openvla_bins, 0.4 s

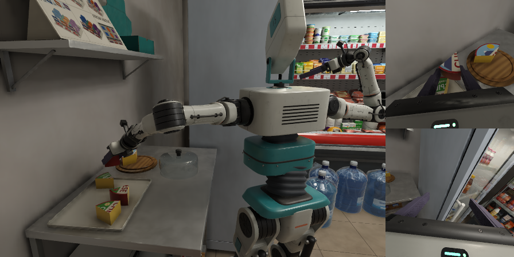R 633 -302 1271, -58 17 80, 72 -36 60, 128. L -380 143 1079, -61 48 63, 62 -20 76, 61. Base. Camera 525, -1 -97 -25

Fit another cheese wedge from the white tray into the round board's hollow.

128 128 128 128 128 128 255 134 123 153 128 173 139 114 128 128 128
